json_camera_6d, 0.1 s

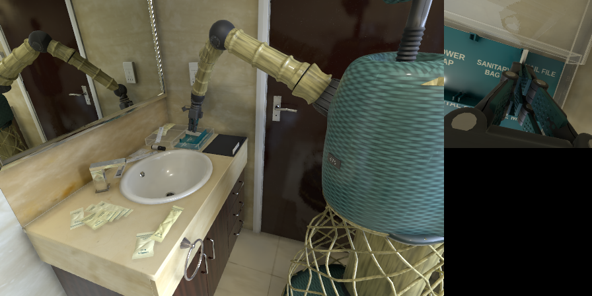R -191 -124 1540, -20 84 50, 31 -43 85, 3. Base. Camera 634, -4 -89 -45
{"arm": {"position": [-0.191, -0.124, 1.540], "rotation": [-0.930, -0.326, 0.168, 0.305, -0.433, 0.848], "gripper": 0.003}, "base": [0.000, 0.000, 0.000]}

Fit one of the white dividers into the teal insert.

{"arm": {"position": [-0.191, -0.120, 1.542], "rotation": [-0.931, -0.325, 0.168, 0.304, -0.434, 0.848], "gripper": 0.000}, "base": [0.000, 0.000, 0.000]}
